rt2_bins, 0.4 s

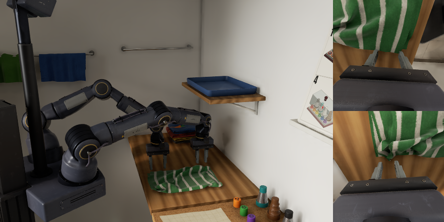R 682 -299 41, 0 0 -100, -84 55 0, 34. L 491 -169 31, 0 0 -100, -82 57 0, 59. Base. Camera -507 -1202 729, 69 67 -27, 69 -72 -1

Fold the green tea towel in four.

0 129 128 112 128 128 128 176 130 129 120 128 128 127 119 128 128 128
